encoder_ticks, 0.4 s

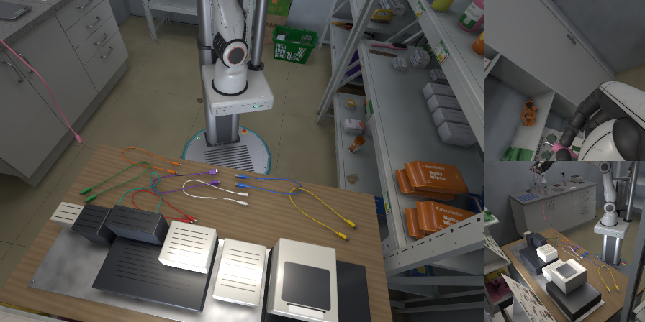R joints 80 5 76 31 56 30, 373 -618 629, 96 -9 -27, -17 -93 -33, 0, tips 24 53 155, 27 77 157, 9 64 88, -14 62 78, -32 60 71. Torso joints 507. Base. Camera 963 -202 810, -54 18 -82, 23 97 5
2954,2108,2914,2405,2687,2387,0,24,53,155,27,77,157,9,64,88,-14,62,78,-32,60,71,507,0,0,2048

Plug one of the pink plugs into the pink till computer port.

2910,2054,3084,2429,2580,2369,0,27,74,143,30,56,143,9,64,89,-14,62,79,-31,60,71,507,0,0,2048
